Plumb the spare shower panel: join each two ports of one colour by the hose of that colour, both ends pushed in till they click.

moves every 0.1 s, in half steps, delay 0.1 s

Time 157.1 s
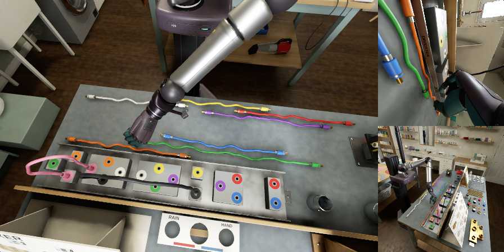C566 R450650304426567507490500401012t515528624i515565626m506544574r490540566l479539560e549554355

hold
R497512503496502499500
R497526505492506500500
R499542506489508502500
R499548506489508502500
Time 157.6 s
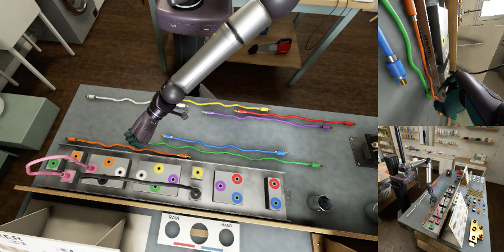C566 R450653305426567507488497401012t515528624i515565626m506544574r490540566l479539560e550557355

R499542504
R498532502
R498518500
R498508498
hold
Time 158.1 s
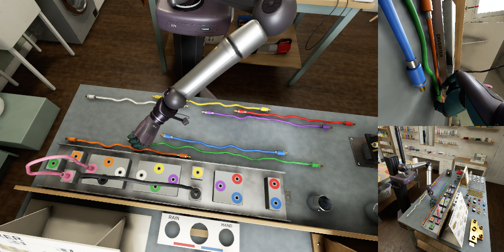C566 R450660305426567507485493401012t514527624i515565626m506544574r490540566l479539560e553569356

hold
Rt502501500
Rt502506500i500494500
hold
Ri501494500
Rt502505500i501494500
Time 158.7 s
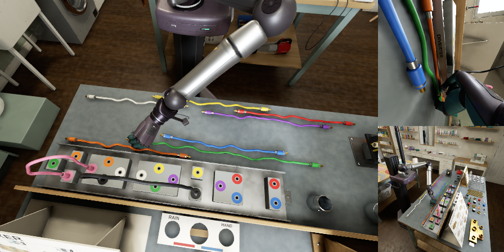C566 R450660304426567507485493401006t513531624i515561626m506544574r490540566l479539560e553570356

Rt502505500i500499500
Rt502506499i501493498
Rt503517494i503482492m500500497r500500497l500500498
Rt504527488i505472486l501500497
Rt505527488i505473487m500500497
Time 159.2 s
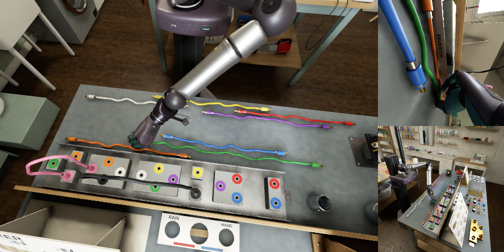C566 R450660304426567507485493401003t513532624i516558625m506544573r490541565l478539559e553570356

Rt504519493i503483493m500500497r500500497l501501497
R500500502t504520493i503482493m500500497
Rt503514496i502488496m500500497r500500497l500500498
Rt503517494i502485494m500500497r500500497l500500498
Rt503520493i501481492m500500497l500500498
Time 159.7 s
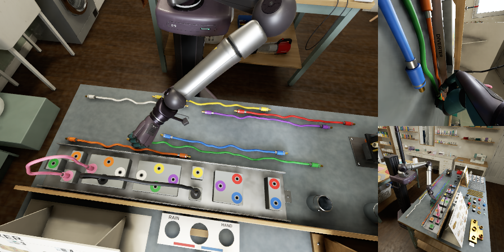C566 R450660304426567507485493401003t514532624i517558625m506544568r491540561l479540555e553570356

Rt504523491i503478490m500500497r499501497l500501498
Rt504521493i504480492m500500497l500501498
Rt503514496i502488496m500500497r500501498l500501498
Rm500501498r500501498l500501498
Rt503516494i499484493
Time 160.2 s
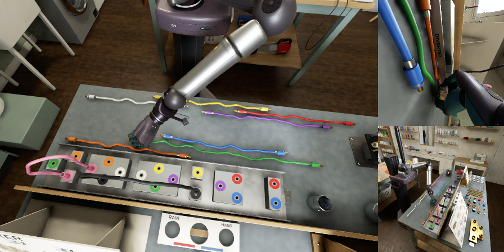C566 R450660304426567507485493401003t514533624i519558626m507544564r490541557l478541552e553570356

Ri502484494
Rt502508498i502493498
Rt500499500i501501500m500499500r500500501l500500501
Rt500497500i500503500
Rt500496500i500505500
